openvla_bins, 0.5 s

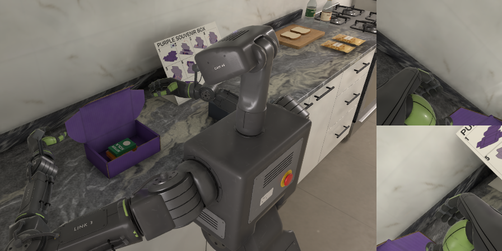R -137 -139 1386, -95 30 -12, -27 -53 80, 46, tips 15 16 124, 21 77 125, 4 78 125, -12 78 122, -28 80 109. L -440 23 1153, 31 -38 87, 95 17 -26, 46, tips 15 -16 124, 21 -78 126, 4 -77 125, -13 -78 122, -28 -80 109. Base. Camera 1759, 0 -82 -57

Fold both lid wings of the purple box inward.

102 137 114 128 128 128 85 128 134 128 128 121 128 128 121 128 128 121 128 128 120 128 147 114 149 128 128 128 84 128 122 128 128 136 128 128 135 128 128 136 128 128 135 128 128 128 128
